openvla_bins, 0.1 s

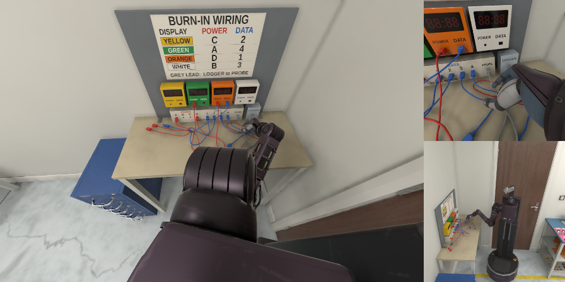R 157 -68 712, -60 21 77, 45 -71 54, 16, tips 13 19 105, 12 60 105, 5 37 62, -8 34 55, -18 33 50. Base. Head -78 52. Camera 609, 0 -61 -79

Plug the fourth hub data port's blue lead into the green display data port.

126 130 126 128 119 117 51 128 128 128 128 128 128 128 128 128 128 128 128 128 128 128 128 128 128 128 128
